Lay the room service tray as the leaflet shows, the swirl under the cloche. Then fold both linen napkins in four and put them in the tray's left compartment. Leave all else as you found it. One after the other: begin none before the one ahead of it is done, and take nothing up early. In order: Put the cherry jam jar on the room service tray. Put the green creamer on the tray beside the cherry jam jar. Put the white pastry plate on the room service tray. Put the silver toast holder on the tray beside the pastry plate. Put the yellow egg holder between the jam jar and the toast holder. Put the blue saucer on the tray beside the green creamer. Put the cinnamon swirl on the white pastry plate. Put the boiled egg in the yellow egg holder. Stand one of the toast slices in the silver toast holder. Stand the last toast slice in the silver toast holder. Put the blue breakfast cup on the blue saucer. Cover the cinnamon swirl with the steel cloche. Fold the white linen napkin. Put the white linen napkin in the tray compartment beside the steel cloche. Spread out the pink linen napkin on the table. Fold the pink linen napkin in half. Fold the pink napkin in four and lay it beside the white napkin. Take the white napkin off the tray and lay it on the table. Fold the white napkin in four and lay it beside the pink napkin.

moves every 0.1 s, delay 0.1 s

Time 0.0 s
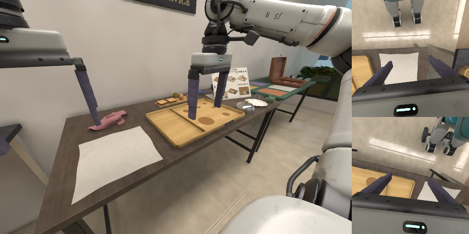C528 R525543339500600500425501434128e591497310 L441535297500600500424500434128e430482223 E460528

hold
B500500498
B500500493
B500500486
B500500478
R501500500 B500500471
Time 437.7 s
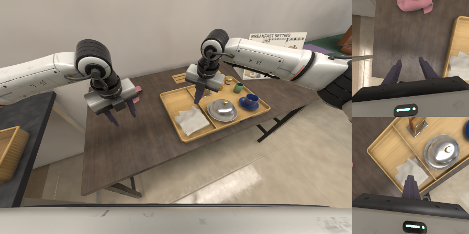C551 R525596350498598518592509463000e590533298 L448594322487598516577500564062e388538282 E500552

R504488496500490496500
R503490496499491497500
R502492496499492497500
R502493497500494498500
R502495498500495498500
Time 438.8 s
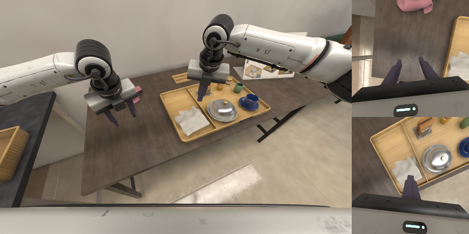C551 R527590348501598517598502481000e591529298 L448594322487598516577500564062e388538282 E500552

B523500500
L500501502 B533500500
B531500500
B518500500
R500498497
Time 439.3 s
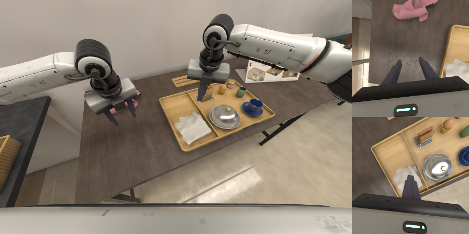C552 R527590347501599517598502481000e591529297 L448594321487598516577500564062e388538281 E500552

B499500500
B500500500
B502500500
B504500500
B505500500
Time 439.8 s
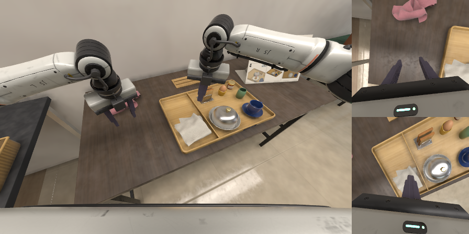C551 R527590348501598517598502481000e591529298 L448594322487598516577500563062e388538282 E500552

B506500500
B507500500
B507500500
B508500500
B508500500
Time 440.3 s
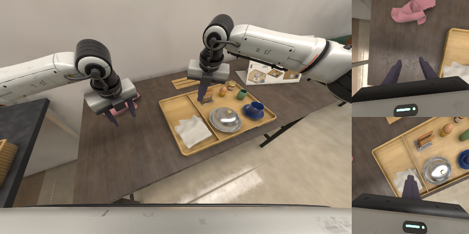C551 R527590348501598517598502481000e591529298 L448594322487598516577500564062e388538282 E500552

B509500500
B509500501
B510500501
B510500500
B510500500
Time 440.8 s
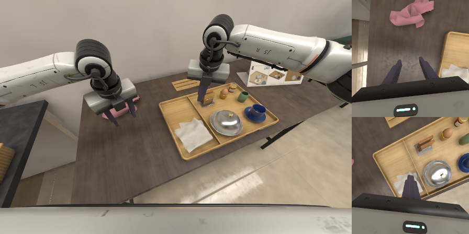C551 R527590348501598517598502481000e591529298 L448594322487598516577500564062e388538282 E500552

B510500500
B511500500
B511500500
B511500500
B510500500
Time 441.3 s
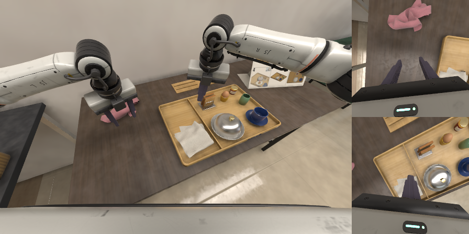C551 R527590348501598517598502481000e591529298 L448594322487598516577500564062e388538281 E500552

B510500500
B510500500
B510500500
B509500500
B508500500
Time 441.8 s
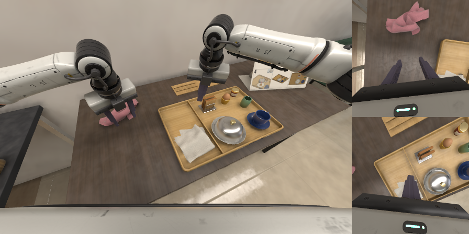C551 R527590348501598517598502481000e591529298 L448594322487598516577500564062e388538282 E500552

B508500500
B507500500
B507500500
B506500500
B505500500
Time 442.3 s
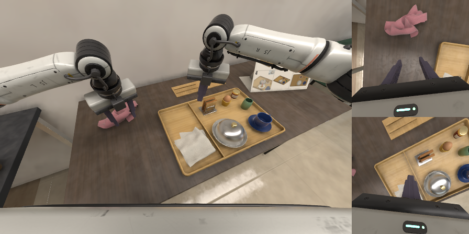C551 R527590348501598517598502481000e591529298 L448594322487598516577500564062e388538282 E500552

B504500500
B503500500
B502500500
hold
hold
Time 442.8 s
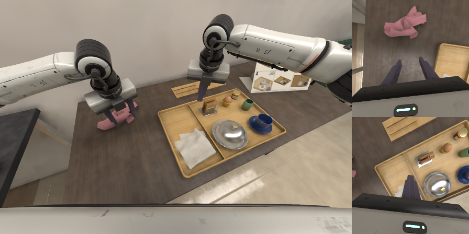C551 R527590348501598517598502481000e591529298 L448594322487598516577500564062e388538282 E500552

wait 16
B500500502
B500500511
B500500526
R498500500 L499500500 B500500543
L498500500 B500500556
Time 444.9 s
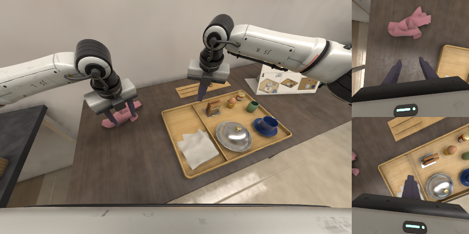C551 R527590348501598517598503481000e590529298 L448594322487598516577500564062e388538282 E500552

B500500563
L499500499 B500500564
R500500500 L500500499 B500500559
B500500549
B500500534
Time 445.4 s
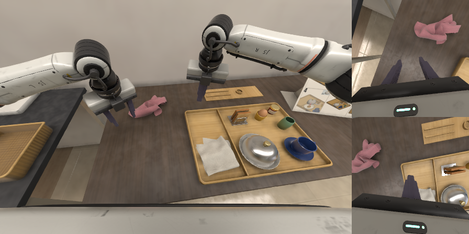C551 R527590348501599517598502481000e590529298 L448594321487598516577500563062e388538282 E500552

R502500500 L501500500 B500500517
R503500500 L502500501
hold
R500500500
hold
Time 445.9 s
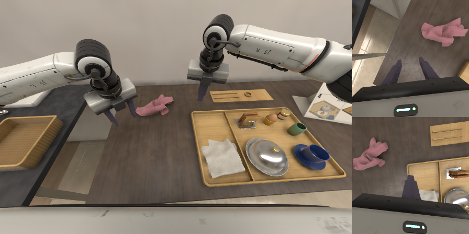C551 R527590348501598517598502481000e591529298 L448594322487598516577500564062e388538282 E500552

hold
hold
R500500500500500500540 L500501503500504500481
R500500499500499500540 L499502506499508501500
R500500499500499500540 L499503508498511501500
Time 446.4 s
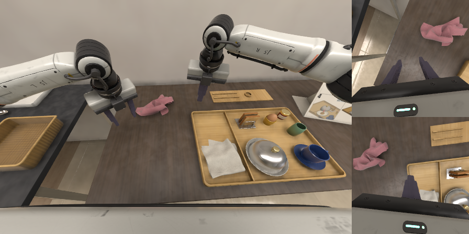C551 R527590347501598517598502482000e591529298 L448595323487598516581501559062e388539282 E500552

R500501500500499501540 L500504509498514501500
R500501499500499501540 L499504510499516501500
R500500499500499500531 L499504511499516502500
R500500499500499500500 L499504511499516502500
R501501499500498500500 L499505511498517501500
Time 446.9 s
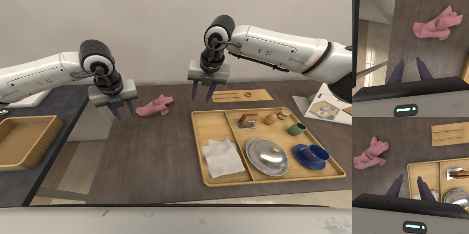C551 R527590347500598517599503483050e592530298 L448597329489598516594505533043e389539283 E500552

L499505511498517501500
R500500499500499500500 L499504511498516501500
R500500499 L499504511499516501500
R501501499500499501500 L500504512499517501500
R501501499499498501500 L499504511498517502500
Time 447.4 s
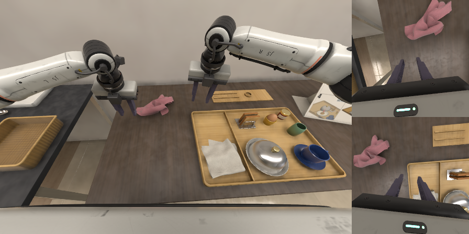C551 R527591346499598518599504486050e593530297 L447599335492598516600508501043e390539283 E500552

L499504511498517502500
R500500499500499500500 L499504511499517501500
R500501499500498500500 L499504511499516501500
R500501499 L499505511498516502500
R500501499500499501500 L500505511498517502500
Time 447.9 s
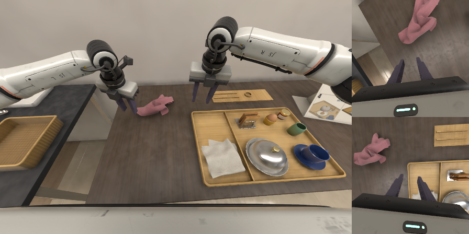C551 R527591346498599517599504489050e593530297 L446602341494599514595510469043e392540285 E500552

R500500499500499501500 L499504511499517501500
R500500499500498500500 L499504511499517501500
R500500499 L499504511498516501500
R500501499500499500500 L499504511498516502500
R501500499500499501500 L499504511499517502500
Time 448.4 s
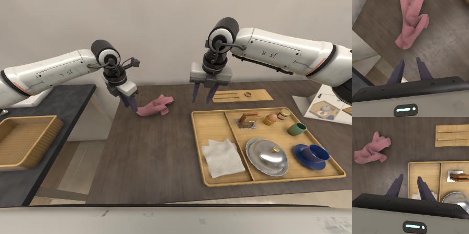C551 R527591345497599517600505491050e594531297 L446604347495599512580511441043e394540287 E500552

L499504511499517501500
R500500500500499500500 L499504511498516501500
R500501500500499500500 L499505511498516501500
R500501499500499500500 L499505511499517501500
R500500499500499500500 L499506511499517501500
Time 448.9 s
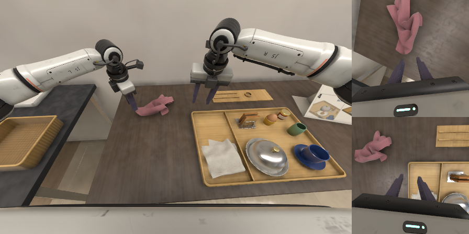C551 R528591345496599517600505493050e595531296 L445607353497599510557510418043e398540289 E500552

R500500499500499500500 L499509511498517501500
R500501500500499501500 L499512512497517501500
R500501500500499501500 L499514512497516500500
R500500499500499500500 L499514512498516500500
R500500499500499500500 L498513512498517500500
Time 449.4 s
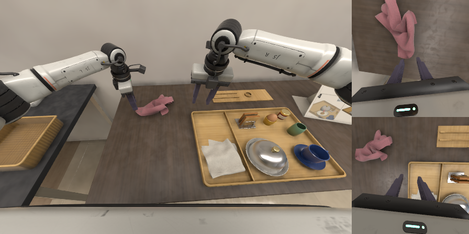C551 R528592345495598517600506495050e595531296 L445613359499600506528506404043e404542293 E500552

R500500499500499500500 L498513512498516500500
L500513511498515500500
R500500499500499500500 L500511510498514500500
L499509508498511500500
L499508507499509500500
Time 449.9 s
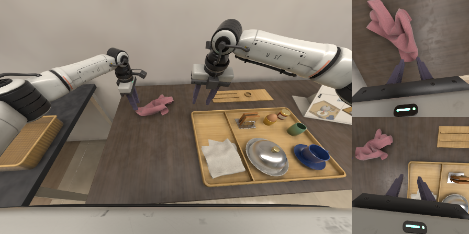C551 R528592344495598517600506497050e596531296 L444620365500600501501501400043e413545296 E500552

R501501500 L499507506499508500500
R501501499500499500500 L499505505499506500500
L499503502500503500500
R500500500
L500500500
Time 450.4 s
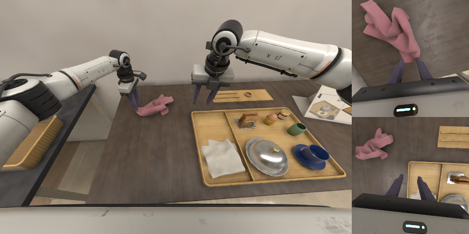C551 R528592344494598517600506498050e596531296 L443622367500600500492500400043e416546297 E500552

hold
hold
hold
L499502503
L498504506500501500500
L499506507
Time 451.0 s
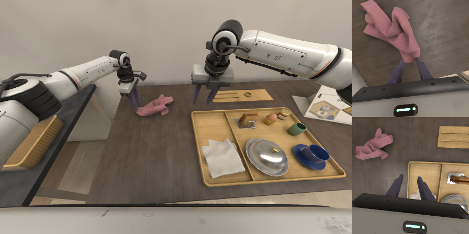C551 R528592344494598517600506498050e596531296 L443623368500600500491500400043e418546298 E500552

L498507508
L498508509
L498510508
L499512504
L499512501
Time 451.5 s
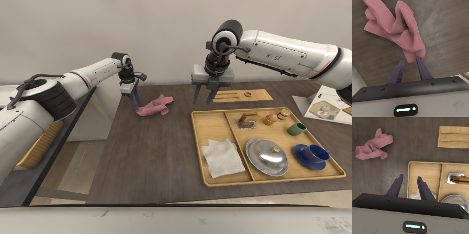C551 R528592344494598517600506498050e596531296 L442627372500600500491500400043e426548300 E500552

L500510497
L500507494
L500504493
L501502493
L501502494
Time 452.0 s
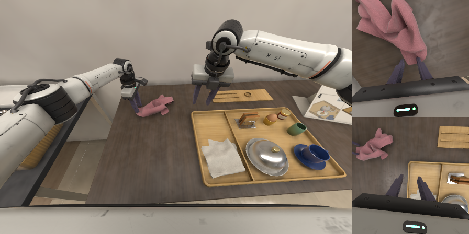C551 R528592344494598517600506498050e596531296 L443631369500600500491500400043e421550298 E500552

L500501495
L500501497
hold
hold
hold
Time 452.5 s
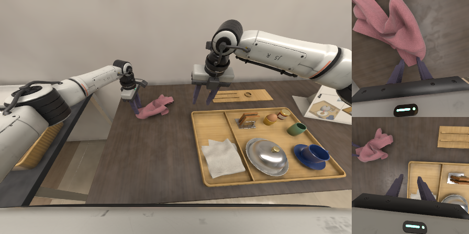C551 R528592344494598517600506498050e596531296 L443632368500600500491500400043e419550297 E500552

L501499500500502500500
L501498500500505500500
L501497500500507500500
L501497501500507501500
L501497501500508501500
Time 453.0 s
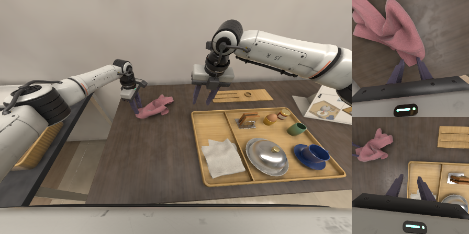C551 R528592344494598517600506498050e596531296 L443631368500600500482500402043e419550298 E500552

L502497500500509500500
L502498500500509500500
L502499500500509500500
L502499500500509500500
L502500499500509500500
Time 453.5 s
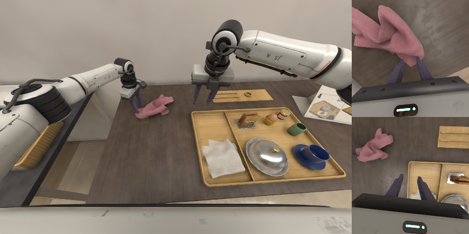C551 R528592344494598517600506498050e596531296 L444630368499600500466500406043e420549298 E500552

L502500499500509500500
L501500499500509500500
L501500499500508500500
L502500500500507500500
L502500500500506500500
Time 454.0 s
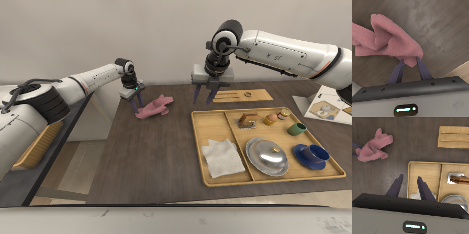C551 R528592344494598517600506498050e596531296 L445630367499600500451500413043e419549298 E500552

L501501499500505500500
L501504499500504500500
L500506499
L500504499
L500501500
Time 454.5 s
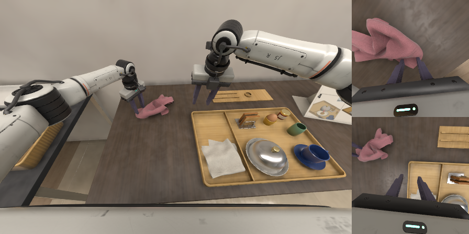C551 R528592344494598517600506498050e596531296 L445631367499600500446500416043e419550298 E500552

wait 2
L500501500
L500503500
L500505500
L500506500
L500505500
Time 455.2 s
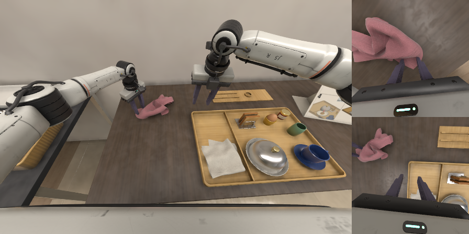C551 R528592344494598517600506498050e596531296 L446633367499600500446500416043e420551298 E500552

hold
hold
hold
L500504499
hold
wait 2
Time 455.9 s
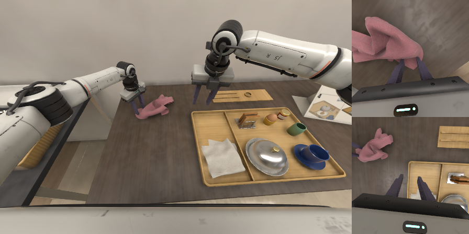C551 R528592344494598517600506498050e596532296 L446633367499600501446500416043e420551298 E500552

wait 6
L500504500500501500490
L500505500500501500490
L500504499499500500490
L500504499499500500490
L500504499500500500490
L500505499500500500490
